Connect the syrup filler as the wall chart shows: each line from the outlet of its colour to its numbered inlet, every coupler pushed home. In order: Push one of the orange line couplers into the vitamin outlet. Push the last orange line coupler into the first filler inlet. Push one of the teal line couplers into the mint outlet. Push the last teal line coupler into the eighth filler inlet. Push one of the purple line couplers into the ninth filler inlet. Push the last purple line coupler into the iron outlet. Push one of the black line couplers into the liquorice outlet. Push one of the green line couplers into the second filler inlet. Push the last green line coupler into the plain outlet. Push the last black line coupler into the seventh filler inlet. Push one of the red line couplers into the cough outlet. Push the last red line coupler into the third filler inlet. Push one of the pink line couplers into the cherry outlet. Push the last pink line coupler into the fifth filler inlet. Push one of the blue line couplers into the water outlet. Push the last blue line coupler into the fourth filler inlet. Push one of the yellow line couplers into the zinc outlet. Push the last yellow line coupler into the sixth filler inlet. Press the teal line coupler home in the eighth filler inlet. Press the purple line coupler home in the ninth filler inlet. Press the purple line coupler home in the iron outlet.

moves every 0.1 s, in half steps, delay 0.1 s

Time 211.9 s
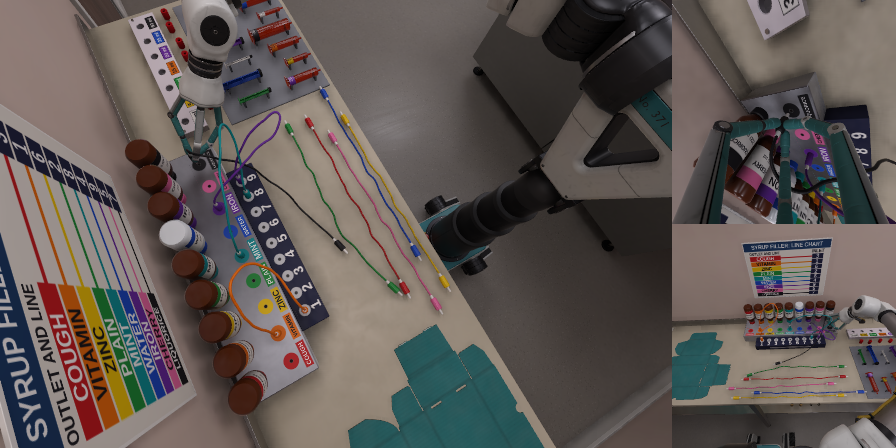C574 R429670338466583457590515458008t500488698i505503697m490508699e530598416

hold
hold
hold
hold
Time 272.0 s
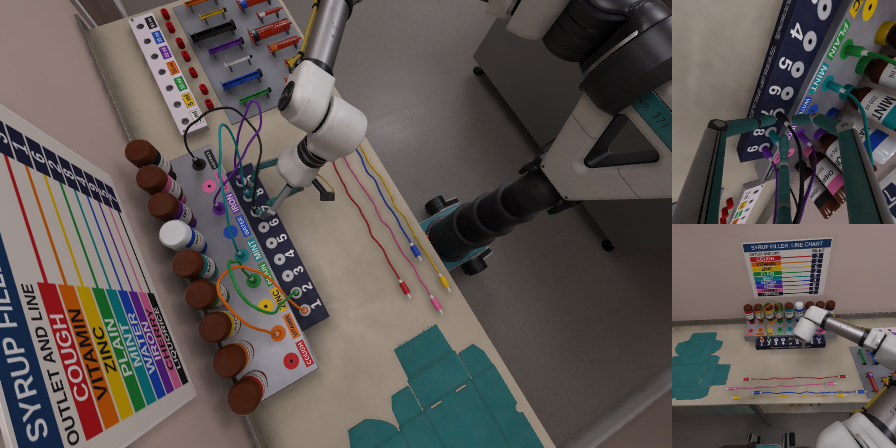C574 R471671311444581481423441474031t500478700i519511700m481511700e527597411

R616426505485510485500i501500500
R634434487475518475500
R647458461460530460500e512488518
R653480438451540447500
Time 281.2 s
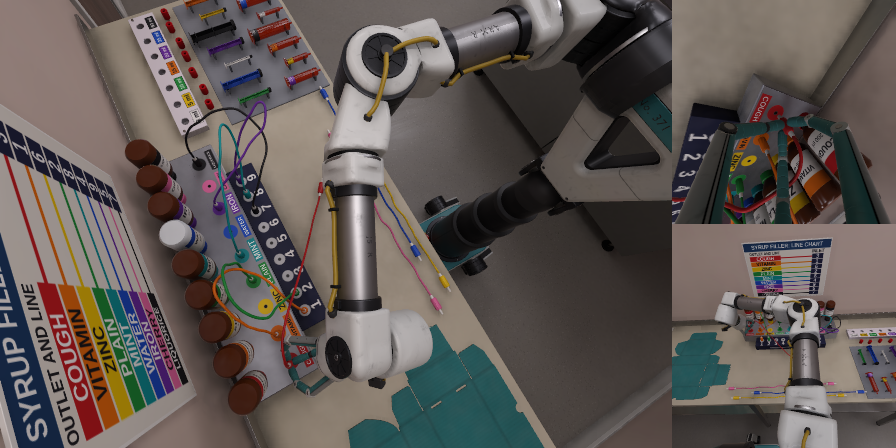C574 R489671225447582479427444462007t500494697i511506699m489504699e520588326

R502514499
R502512499
R502508499
hold
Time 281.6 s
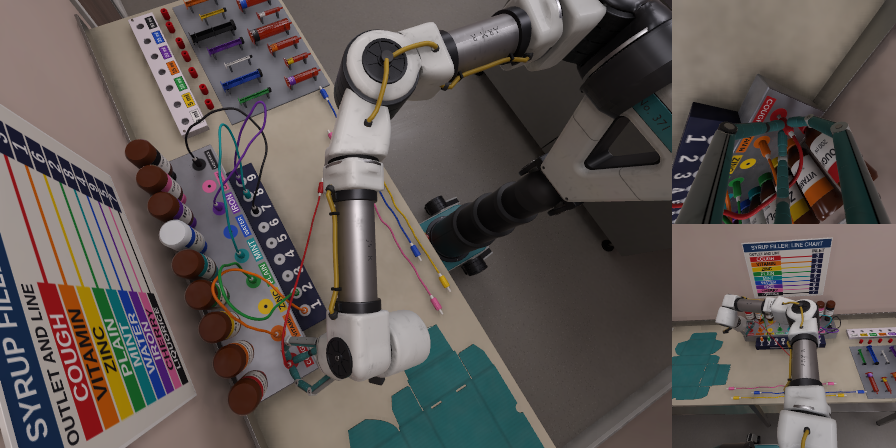C574 R489674225447582479428444459007t500494697i511506699m489504699e520589325

hold
hold
R502508499t500511496i480489492m522490491
R502514499t500516493i474485488m528487487
Rm529486486
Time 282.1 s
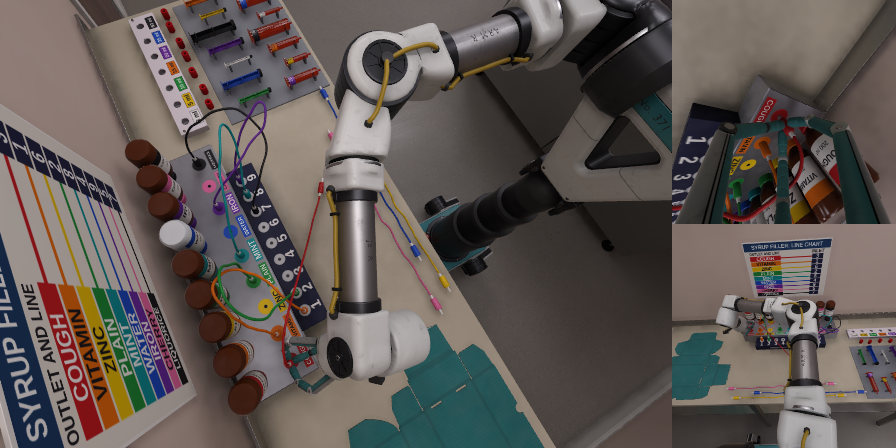C574 R489675225447582479428443459006t500495697i511506699m489504699e520589325

Rm528486487
Rt500508497i481489492m521490491
R500502500499502498500t500496501i494496497m507498497
R496494497496506497500t500488503i503502500m497504500
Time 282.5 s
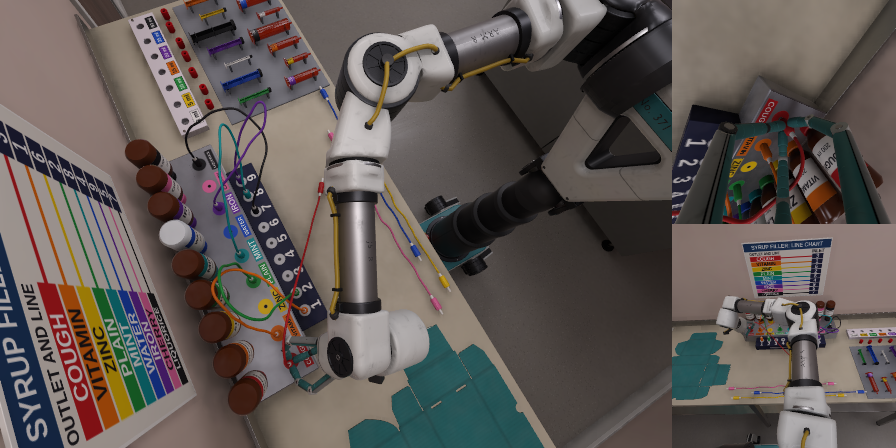C574 R489675225447582479428443459006t500496696i511506699m489504699e520590325

R494484497494510497500t500487503i505502501m496505500
R493476495491514496500t500489502i504503501
R493470495491514496500t500497501m498504501
R495476496492512498500
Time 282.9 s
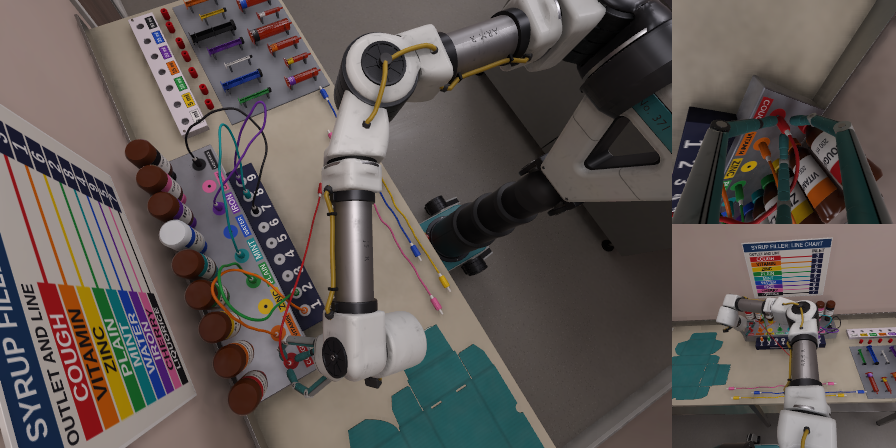C574 R488673224448583479425444466023t500481700i515509700m485509699e520589325

hold
Ri499499500m499501500
Rt500502499i498498500m502498500
Ri496497500m504496500
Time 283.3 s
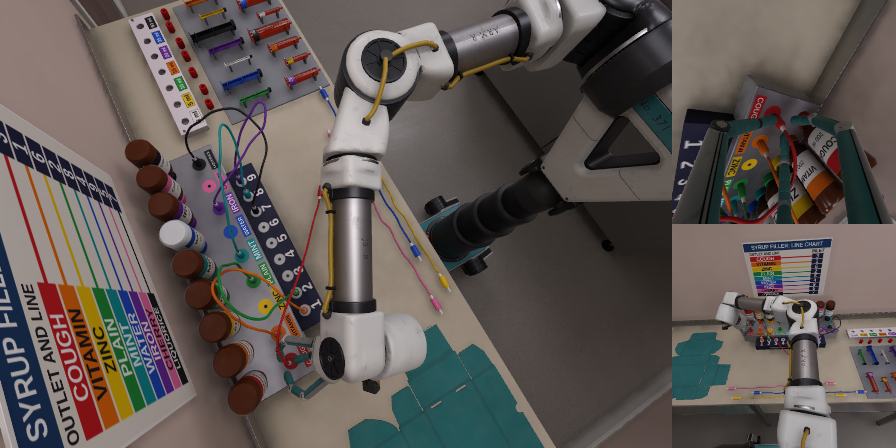C574 R487672224447582479423443470023t500481700i515508700m485510700e520589325

Ri496498500m504497500
Rt500501500i495498500m505497500
Ri495498500m505497500
Ri496497500m505497500
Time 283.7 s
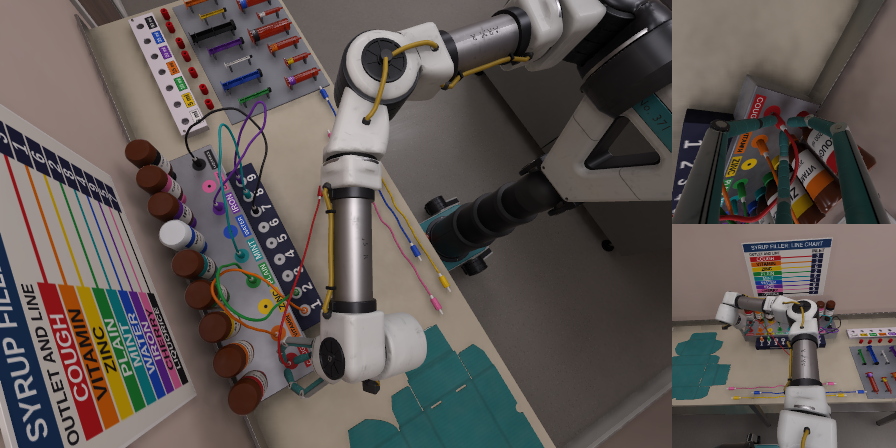C574 R487671224447582479423443470015t500481700i510506700m490506700e520589325

Ri496497500m505497500
Ri496497500m501500499
Rt500503499i498499499m503498498
Rt500511497i489494495m513493495
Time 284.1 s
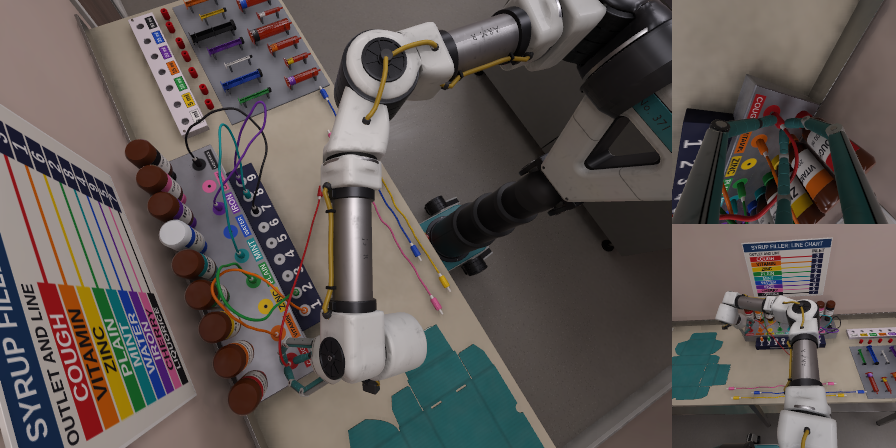C574 R487671224447582479423443470011t500481700i506504700m492504700e520589325

Rt500518494i481489491m521488491
Ri481489490m521488490
Ri481489491
R504504500
R507512501
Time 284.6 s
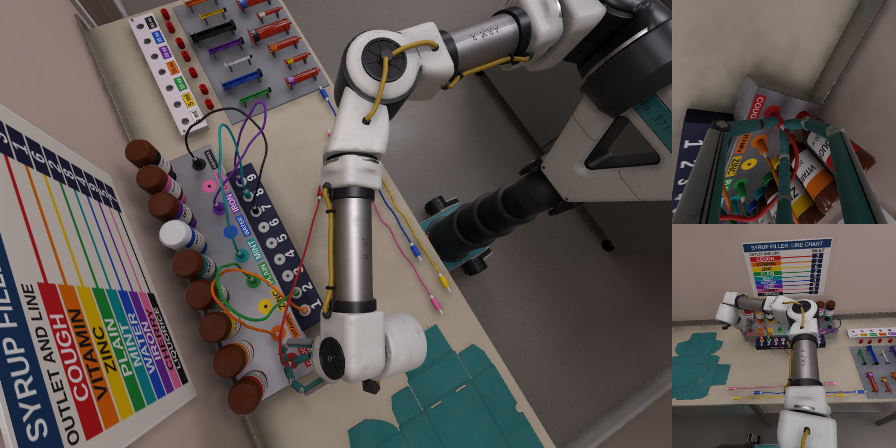C574 R487671224447582479423443470007t500484699i505504699m494504699e520589325

R507520501
R507526501t500517494i479487490m522485489
R505528502t500519493i477485488m525483487
R506530503t500520492i474482486m527481485
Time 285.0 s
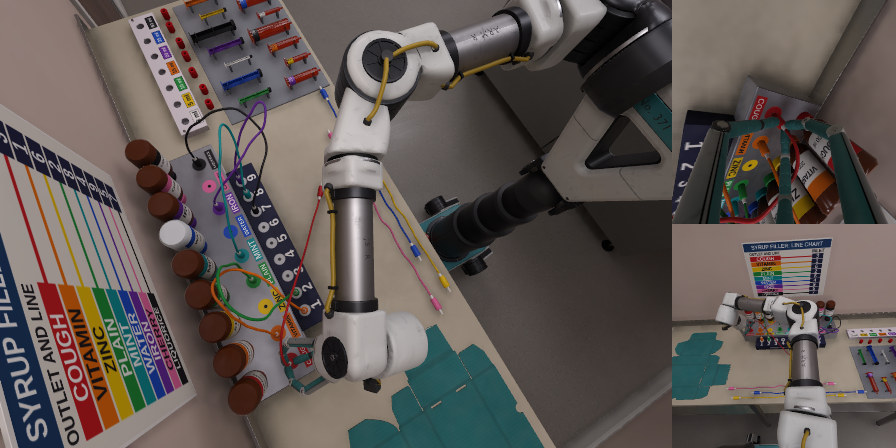C574 R487672224447582478424443470007t500486698i504505699m495506699e520589325

R509524504
R510522506t500519493
R511520503
R511520503
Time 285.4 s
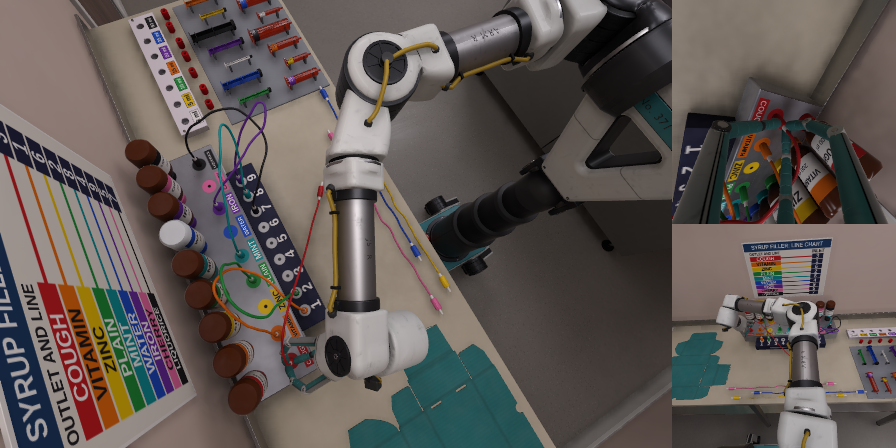C574 R488674224446582478424442470006t500489697i504507699m495508699e520590325

R509518500
R506514499
R504508500
R503502501
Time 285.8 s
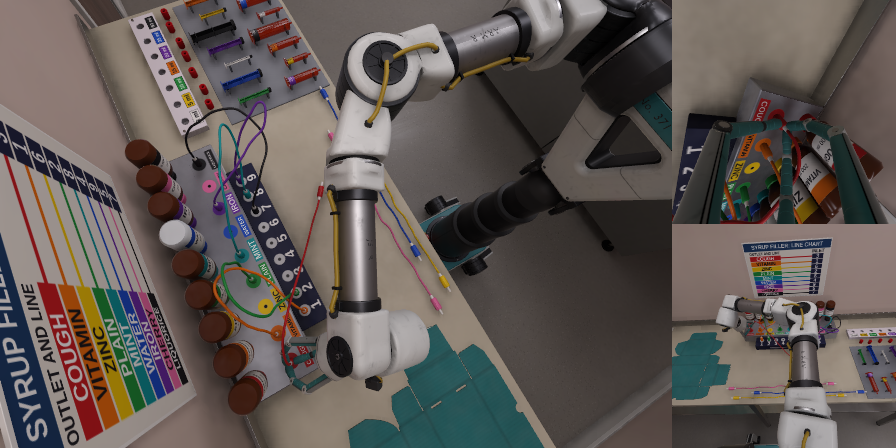C574 R488674224446582478424442470006t500490697i504508699m495508699e520590325

R504500503
R505500502
hold
hold
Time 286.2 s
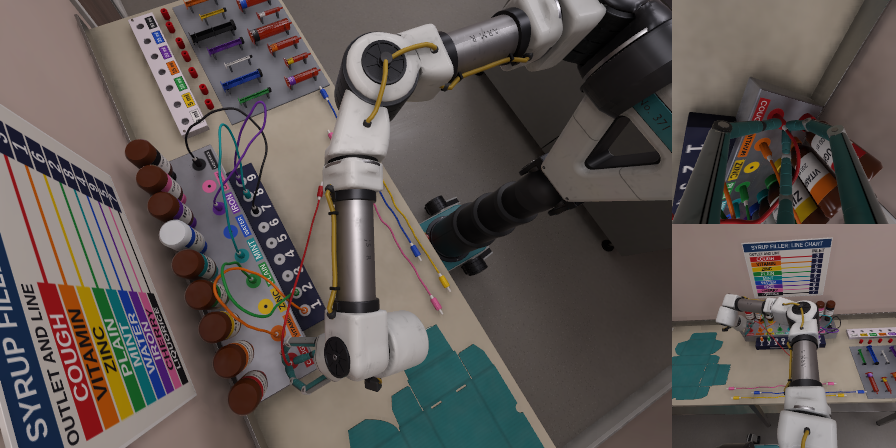C574 R488673224447582479424443470006t500489697i504507699m495507699e520590325

R505498502
R505496502t500516494i475481486
Rt500511496i483487490m518485490
Rt500500501i500496497m500496497
Rt500493502i511504500m489503500
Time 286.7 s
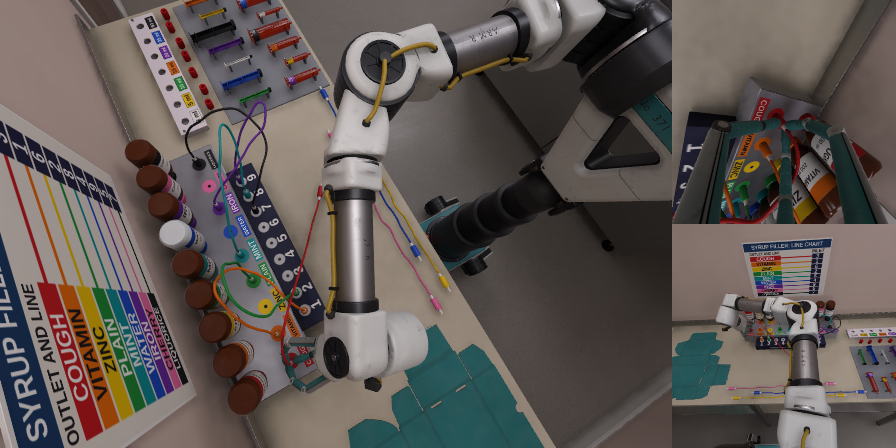C574 R488673224447582479424443470006t500488697i505506699m495506699e520589326

Rt500492502i513505501m486504500
Rt500492502i513505502m487504501
Rt500497501i505502501m494502501
Rm498501500
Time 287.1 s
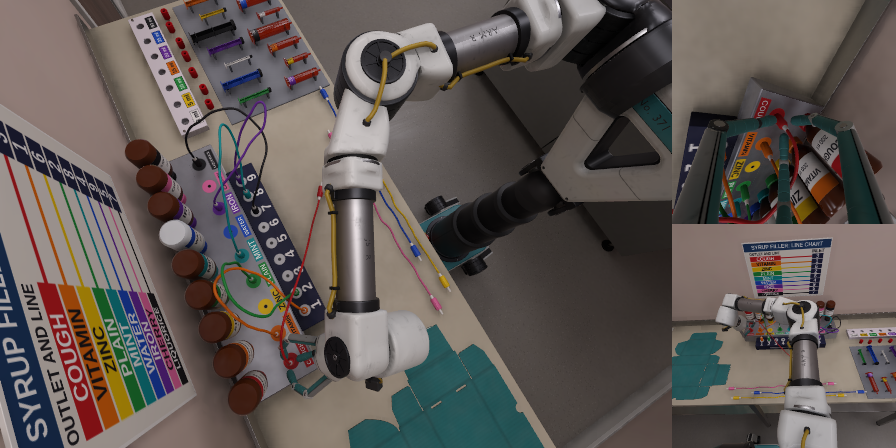C574 R488673224447582479423443470030t500479700i519511700m481510699e520589326

R504496500i499499499m499501500
R510492501t500501500i499499500m500501500
R518484504
R534466513
R554448521t500498499i501501500m499501500
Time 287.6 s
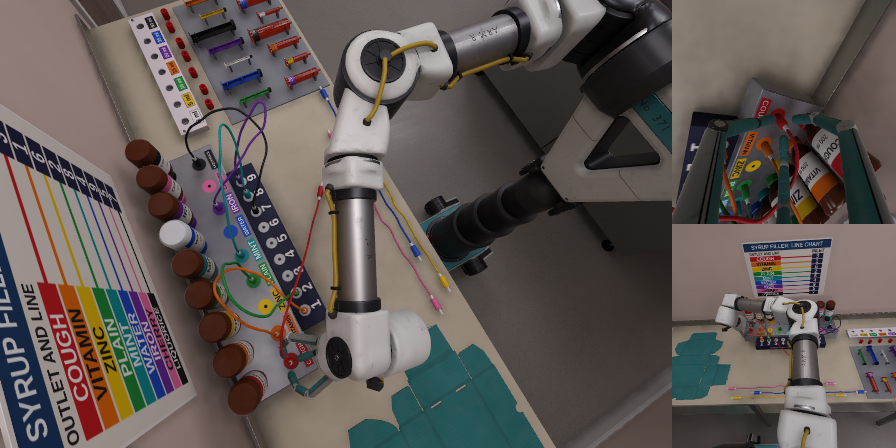C574 R489673225447582479423443470029t500479700i518510700m481511699e520589326

R573432531500502500500
R585424540500508496500
R594428561496526488500
R599442583492546481500
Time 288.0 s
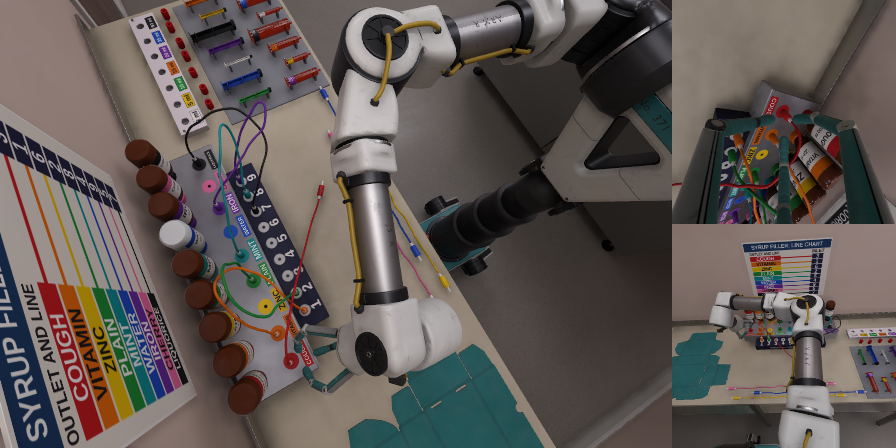C574 R498664229447582479423443471032t500478699i519511700m480512700e519583329

R594468606488576473500m501499500
R581490617485598467500
R563508609487604471500
R546516593489600476500
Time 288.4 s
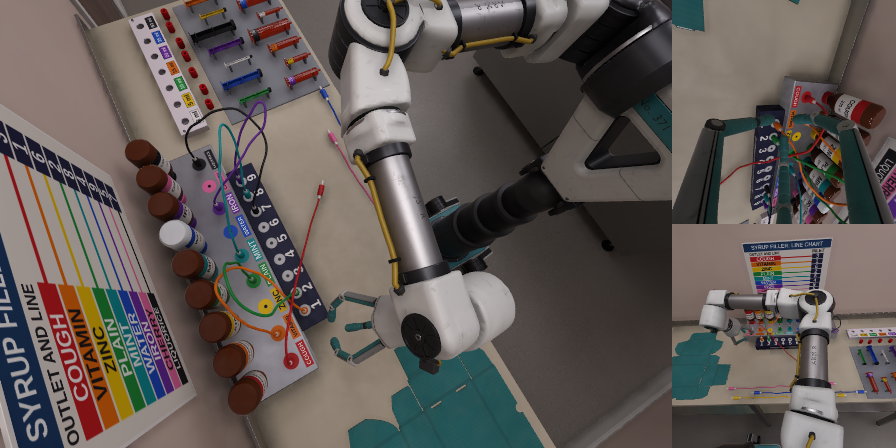C574 R514658246454589492411455508032t500477699i519511700m481511699e517580336

R536520579492592481500
R530522572494588485500
R525524571496590488500
R518524572499592494500e496510514
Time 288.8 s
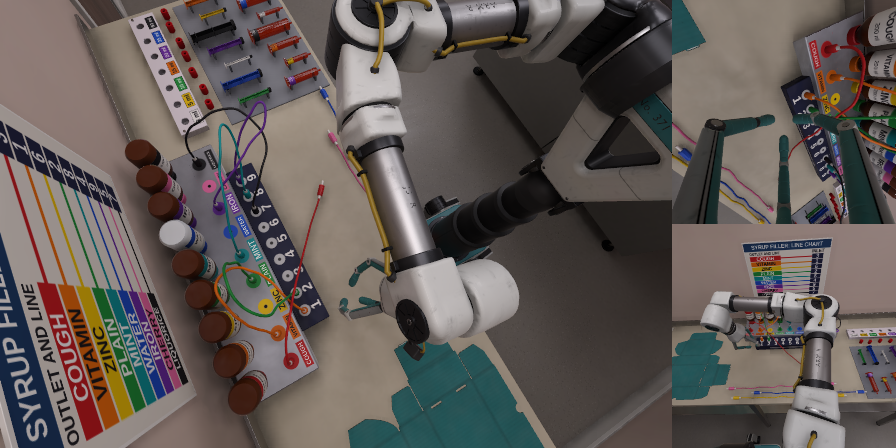C574 R520661261464593508422465553031t500477699i519511700m481511699e516585338

R513524570502594495500e498498513
R509526572504596498500e497486515
R500528572505596502500e496494518
R490530574508596507500e497490515
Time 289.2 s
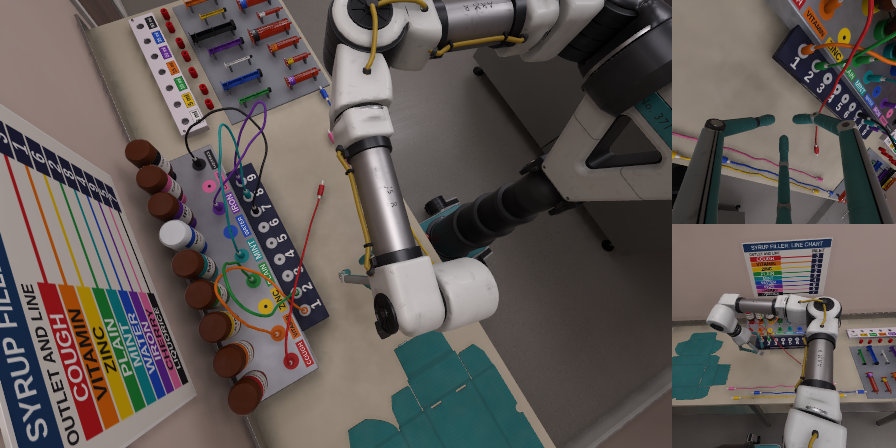C574 R523665273475594524457467584031t500477699i519511700m481511699e516584340

R481528574511596508500e497488520
R475530572513596511500
R469530569515594515500e497500515
R462532564518590517500e499500503
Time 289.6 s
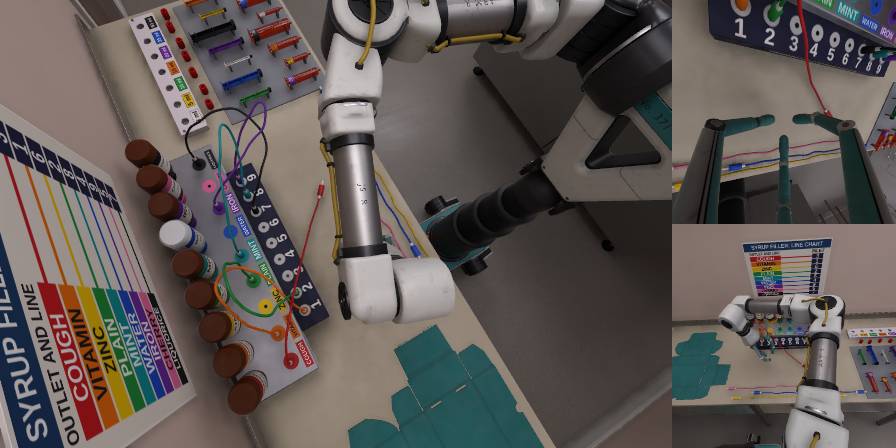C574 R520670285487591539505462592031t500477699i519511700m481511699e515583343

R457530559520586521500
R453526560523586522500
R440536573530598530500
R426546590538608536500
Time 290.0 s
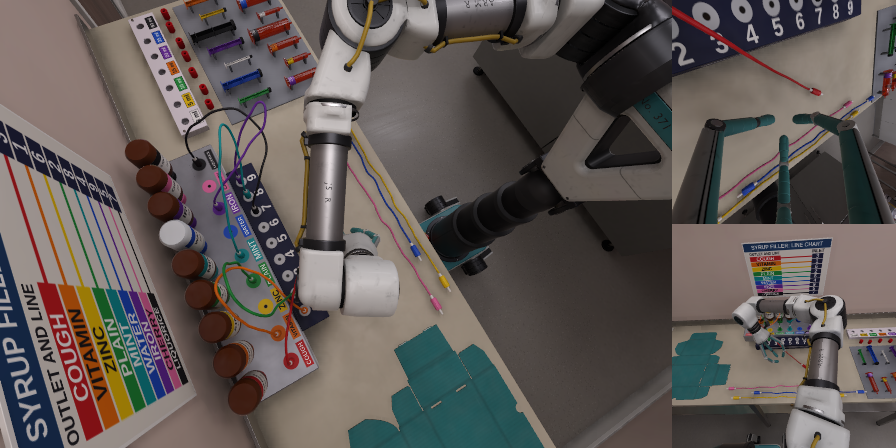C574 R514675296500586552550455574031t500477699i519511700m481511699e515585343

R420550596542604541500
R428546589542592541500
R447532570533566532500
R465520549524544523500
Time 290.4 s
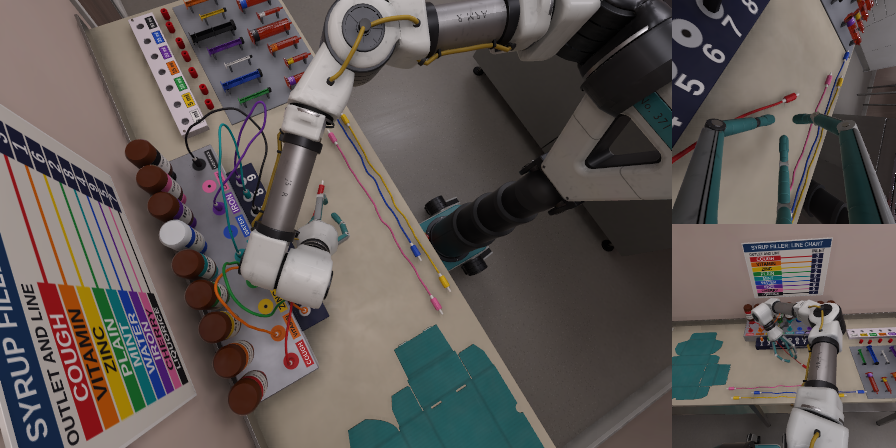C574 R503682311516574565587459526031t500477699i519511700m481511699e515593343

R483510527
R493504513507510508500
hold
hold
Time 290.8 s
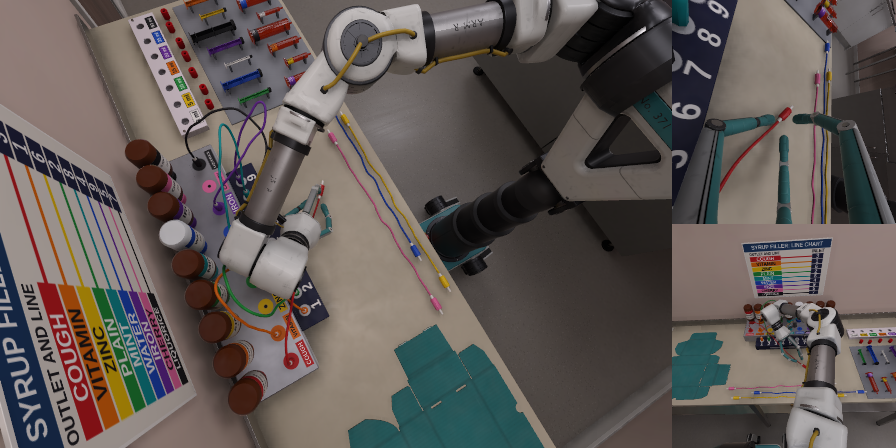C574 R499684316520571568593464510031t500477699i519511700m481511699e515595342

hold
R507498508500498500500
R510500519500494500500
R516506534498492501500
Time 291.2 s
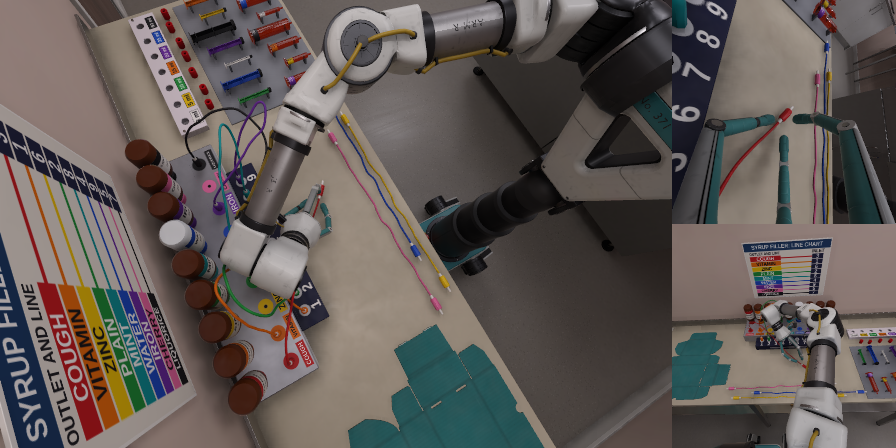C574 R500684316519571568593465510031t500477699i519511700m481511699e515595342

R519514544498490501500
R519524544498490501500
R515530537
R512532526500494500500
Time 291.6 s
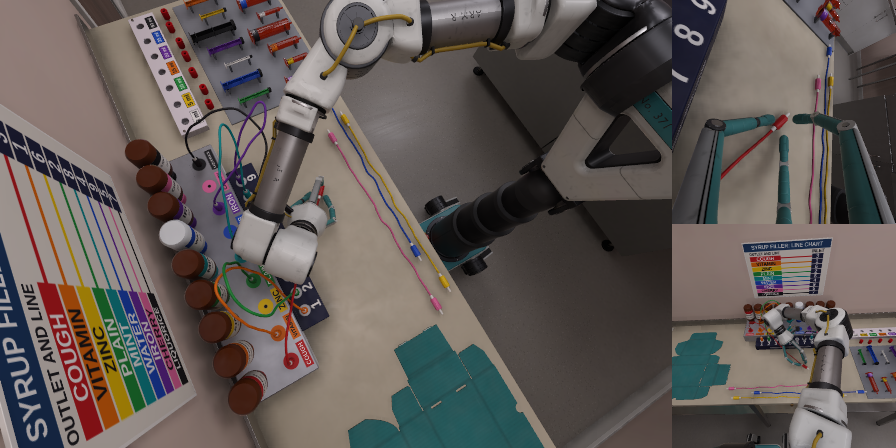C574 R502687323515571568592465515031t500477699i519511700m481511699e514594349

R507532512
R505526504
R504520500
Rm499500500
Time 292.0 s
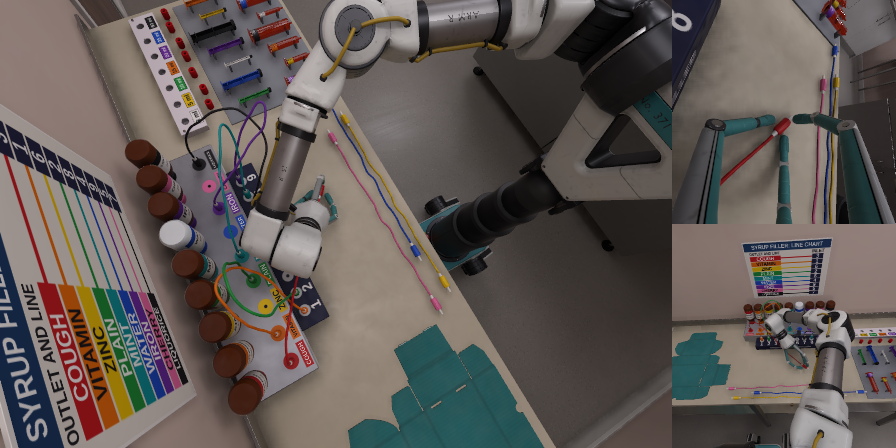C574 R502691325514571569592465517030t500479698i519511700m482511699e514596350

Rt500500501i497498500m501498500
Rt500501502i495497500m503497501
Rt500501502
Rt500501502i495497500m503496501
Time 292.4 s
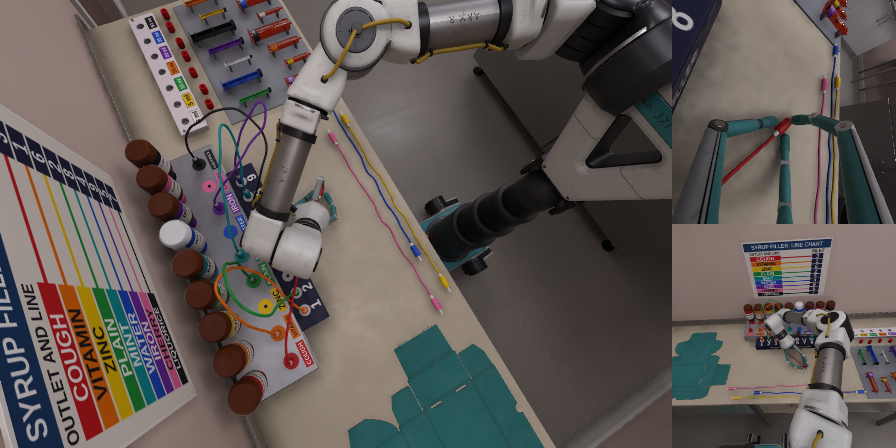C574 R502692325514571569592466517021t500484698i515508700m486510700e514596350

Rt500502501i495497500m504496500
Rt500503501i495497500m504496500
Rt500498501i495497500m500498500
Rt500499500i497498499m503496499
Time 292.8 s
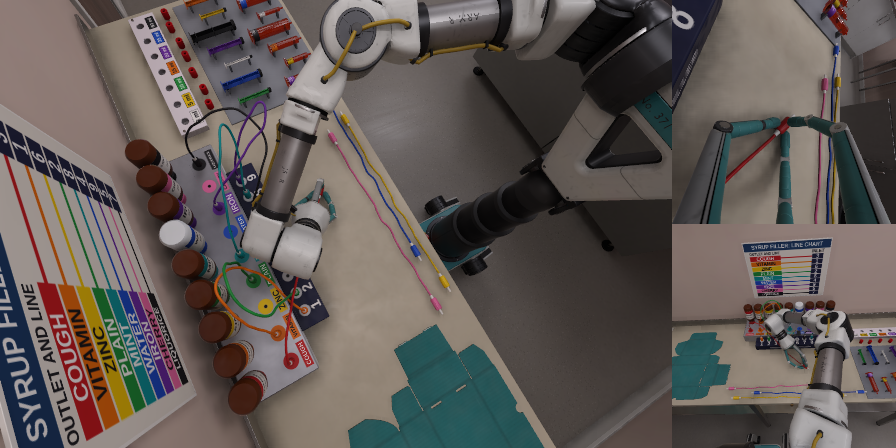C574 R502692325514571569592466517014t500487699i511506700m489509700e514597350

Rt500505498i490495496m509492496
Rt500511496i484492493m516489493
Rt500513496i481490492m517488492
R504500500t500512496
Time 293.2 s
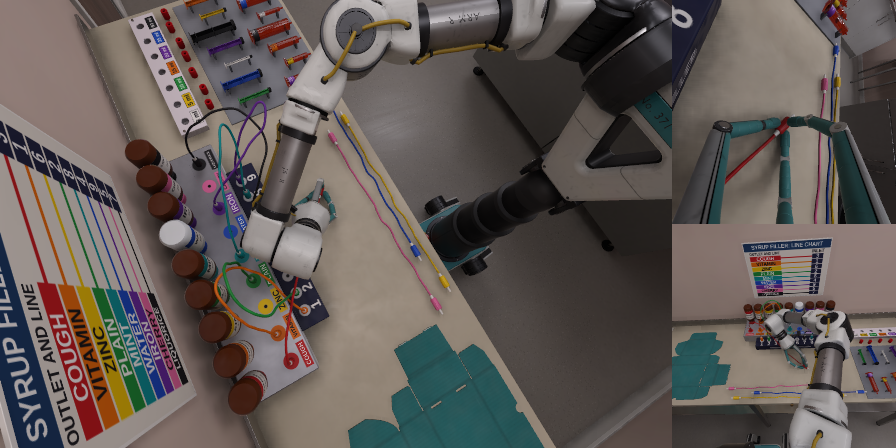C574 R502692325514571569592465517012t500488698i511506699m490508699e514597350

R504494498
R503484496
R501472493
R501460488i485492494
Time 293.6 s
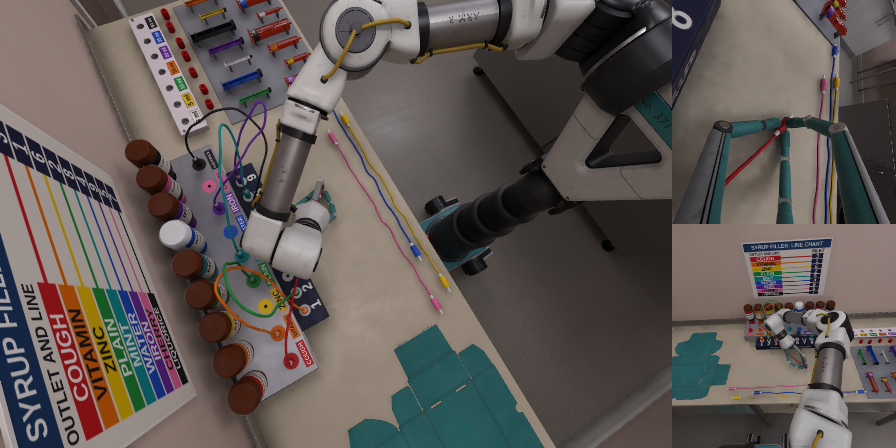C574 R502691325514571569592465517008t500488698i506503698m490508699e514596350

R501454488t500510497i492496497m514489494
R502456487t500508498i496498499m511490495
R501464490
R502474495i495498498m511489495
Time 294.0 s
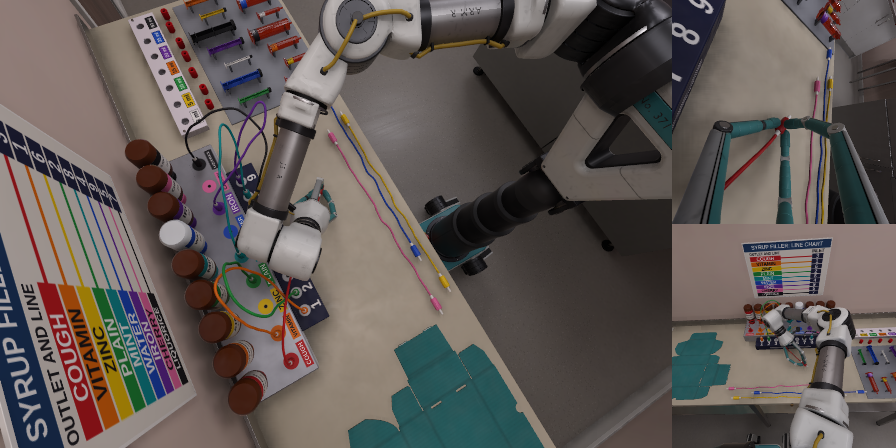C574 R502685323514571568592465517009t500487699i506503698m490508699e514593350

Rt500509497
hold
hold
hold
R502484487493504508500m510488495
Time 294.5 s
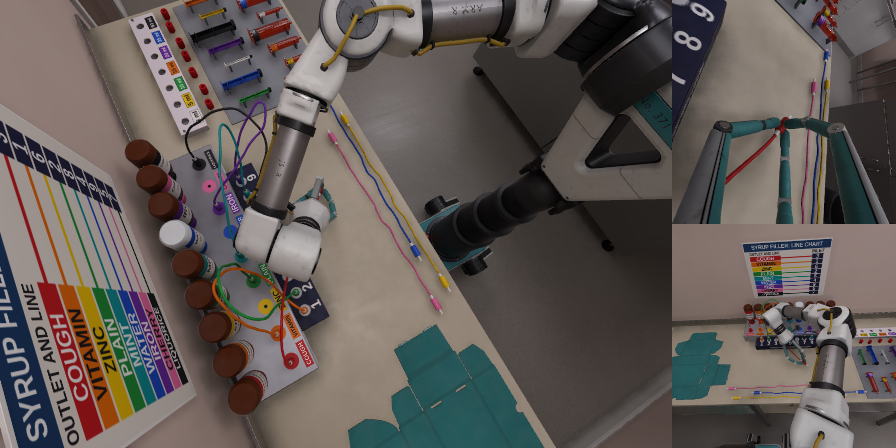C574 R502683323514571569592465517009t500487699i506503698m490508699e514592350

R502470474484508520500e498466522
R500448454466514539500
R502432436450520554500i496498499
R500424416431530567500t500511496i495497498m512487494
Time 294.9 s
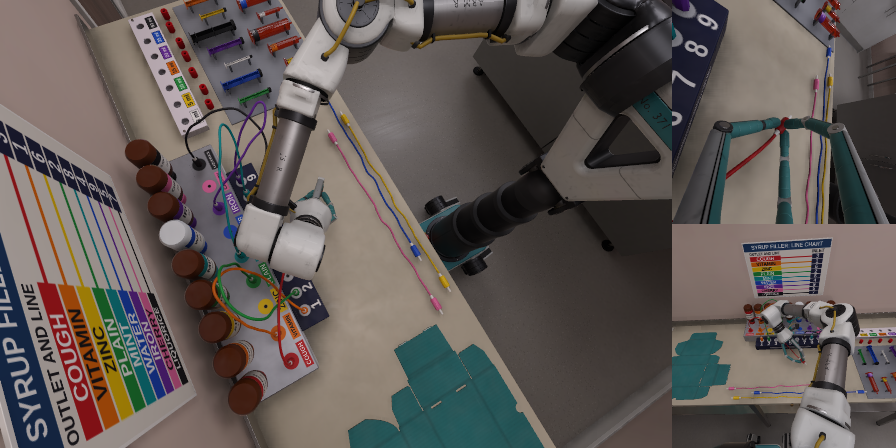C574 R501680319510577563595474516009t500487699i506503698m489507700e513588353

R500428402418538571500t499512496i493495498m514485493
R498444394405544569500t499514495i491494497m515484492
R497462390397546562500
R494482392394546552500t499513495i492495496
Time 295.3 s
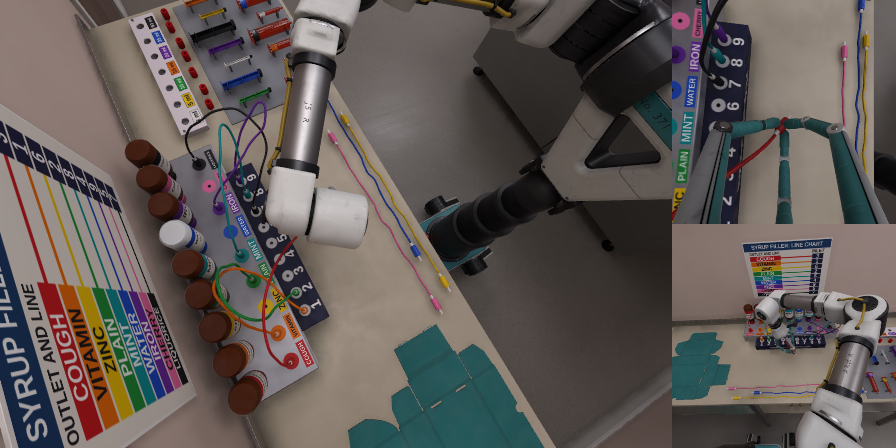C574 R499671303486595529599515501008t500487699i506503698m489507699e514577368

R489494395397542542500i493496497e512528589
R479506402411534530500
R469512412431524519500
R461516428454514511500
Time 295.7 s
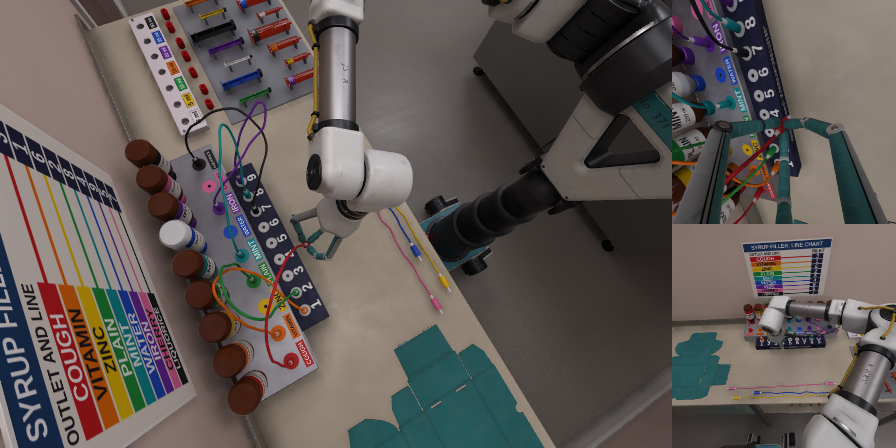C574 R495670282461590479588530463008t500487698i505503698m489507699e516581382

R456516444
R459510458t499511496i498498499m513486493
R465504469t499508497i500499500m510488494e496508484
R478502480t499509497m511487494e497500490
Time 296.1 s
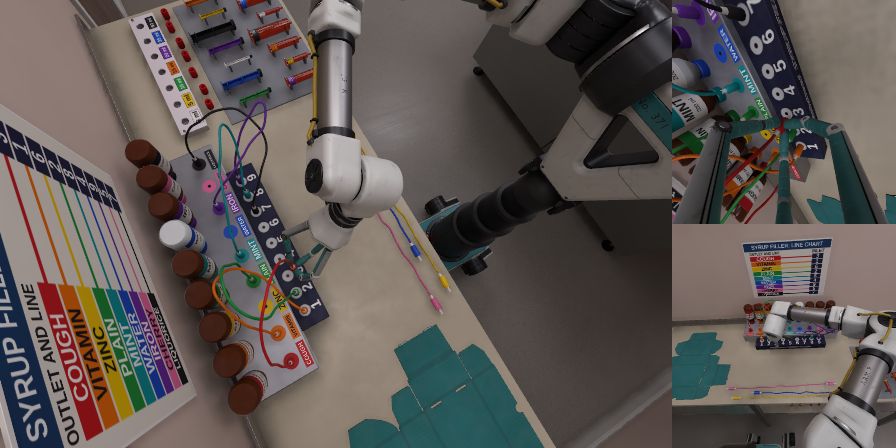C574 R488672273457585468585527455008t500487698i506503698m489507699e515584381

Rt499511497
Rt499511496
hold
R502496499
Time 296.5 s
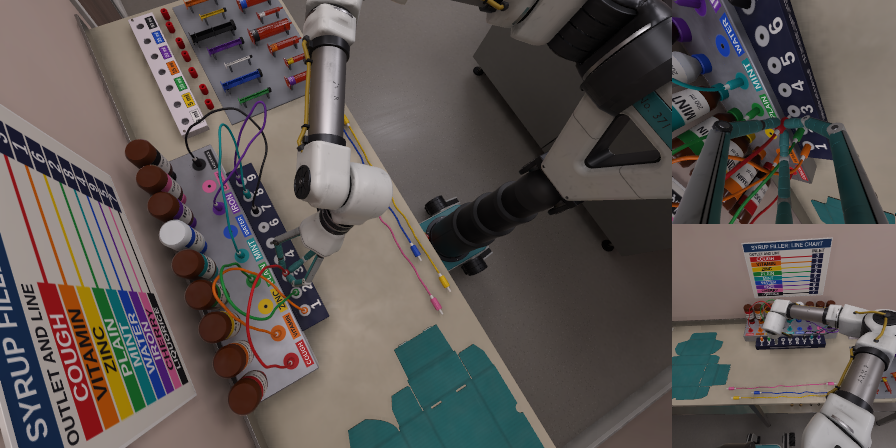C574 R485672271457584468585526455009t500487698i507503698m490507699e515584379

hold
hold
hold
R504506498
